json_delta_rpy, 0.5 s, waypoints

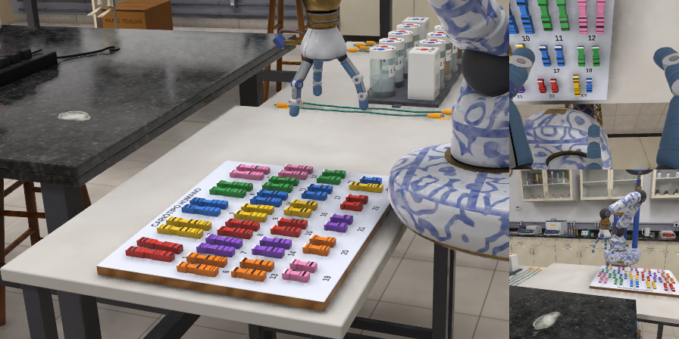R 391 -69 1033, 0 -2 -100, -50 -87 1, 139, tips 0 -77 147, 67 39 147, -68 39 147. Base. Camera -136 1454 1506, 38 -85 -35, -92 -39 -5

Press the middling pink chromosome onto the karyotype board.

{"arm": {"position": {"x": -4.4, "y": 1.2, "z": -0.3}, "rotation": {"roll": 0.0, "pitch": 0.3, "yaw": 0.0}, "grip": 1.00, "thumb": {"thumb_x": 0.0, "thumb_y": -4.4, "thumb_z": -0.3}, "index": {"index_x": 3.5, "index_y": 2.0, "index_z": -0.3}, "middle": {"middle_x": -3.4, "middle_y": 1.9, "middle_z": -0.3}}, "base": {"forward": 0.0, "left": -0.1, "turn_left": 0.0}}
